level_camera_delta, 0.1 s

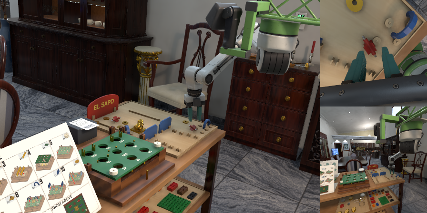R 222 644 1617, 12 99 1, 97 -12 20, 34. Base. Camera 720, 3 35 94, 100 -8 0

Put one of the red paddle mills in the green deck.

R498502500501482499500 B500500500
